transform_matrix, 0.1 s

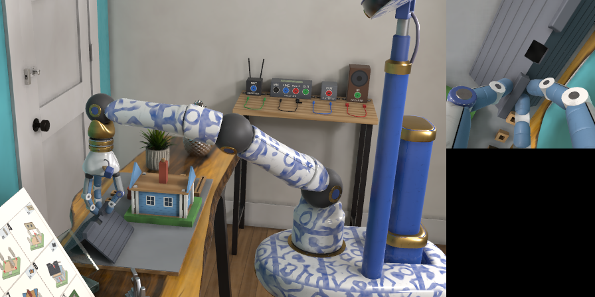R 628 122 88, 1 12 -99, 99 -11 0, 15, tips 0 -19 147, 14 9 146, -8 7 148. Base. Camera 316 1500 753, 1 -94 -34, -100 -2 3
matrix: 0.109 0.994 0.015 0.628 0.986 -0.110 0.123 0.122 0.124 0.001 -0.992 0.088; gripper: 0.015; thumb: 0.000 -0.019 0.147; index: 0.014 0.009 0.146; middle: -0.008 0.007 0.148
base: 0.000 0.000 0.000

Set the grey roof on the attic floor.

matrix: 0.109 0.994 0.013 0.628 0.986 -0.110 0.125 0.123 0.126 -0.001 -0.992 0.087; gripper: 0.000; thumb: 0.000 0.000 0.138; index: -0.006 -0.004 0.133; middle: 0.013 -0.007 0.131
